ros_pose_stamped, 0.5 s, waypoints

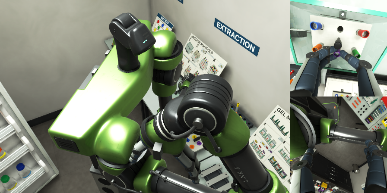R 210 -267 1637, 0 0 -100, 100 0 0, 126, tips 0 -75 146, 12 74 147, -12 74 147. L 104 628 915, 2 -4 -100, -72 70 -4, 3, tips 0 10 144, 12 -10 145, -12 -10 145. Base. Camera 290 -540 2148, -26 66 -71, 95 30 -7
right_pose: {position: {x: 0.2097, y: -0.2674, z: 1.6367}, orientation: {x: -0.707, y: -0.707, z: 0.001, w: 0.000}}
right_gripper: {position: 0.1261}
right_thumb: {thumb_x: 0.0000, thumb_y: -0.0748, thumb_z: 0.1456}
right_index: {index_x: 0.0115, index_y: 0.0736, index_z: 0.1467}
right_middle: {middle_x: -0.0115, middle_y: 0.0736, middle_z: 0.1467}
left_pose: {position: {x: 0.1038, y: 0.6277, z: 0.9146}, orientation: {x: -0.388, y: 0.921, z: -0.021, w: 0.004}}
left_gripper: {position: 0.0028}
left_thumb: {thumb_x: 0.0000, thumb_y: 0.0100, thumb_z: 0.1439}
left_index: {index_x: 0.0115, index_y: -0.0097, index_z: 0.1453}
left_middle: {middle_x: -0.0115, middle_y: -0.0101, middle_z: 0.1452}
base: {forward: 0.0000, left: 0.0000, turn_left: 0.000}

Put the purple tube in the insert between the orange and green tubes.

right_pose: {position: {x: 0.2096, y: -0.2676, z: 1.6366}, orientation: {x: -0.707, y: -0.707, z: 0.001, w: 0.000}}
left_pose: {position: {x: 0.1034, y: 0.6278, z: 0.9118}, orientation: {x: -0.368, y: 0.930, z: -0.021, w: 0.002}}
left_gripper: {position: 0.0000}
left_thumb: {thumb_x: 0.0000, thumb_y: -0.0058, thumb_z: 0.1367}
left_index: {index_x: 0.0115, index_y: 0.0059, index_z: 0.1381}
left_middle: {middle_x: -0.0115, middle_y: 0.0045, middle_z: 0.1390}
